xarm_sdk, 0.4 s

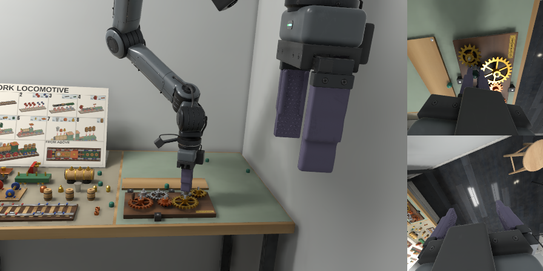R 303 -437 414, 0 0 -100, 0 -100 0, 94. L 196 248 53, 0 0 -100, -16 -99 0, 14. Base. Camera 192 -791 514, 4 96 -28, 100 -2 7
right.set_servo_cartesian([302.6, -437.4, 413.9, -180.0, 0.0, 0.0])
right.set_gripper_position(850)
left.set_servo_cartesian([195.9, 248.0, 53.0, -179.9, -0.1, -9.1])
left.set_gripper_position(123)
base.move(0.0, 0.0, 0.0)

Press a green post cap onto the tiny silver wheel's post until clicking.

right.set_servo_cartesian([302.7, -437.3, 414.5, -180.0, 0.0, 0.0])
left.set_servo_cartesian([196.0, 248.0, 55.0, -180.0, 0.0, -9.1])
left.set_gripper_position(230)
base.move(0.0, -0.1, 0.0)
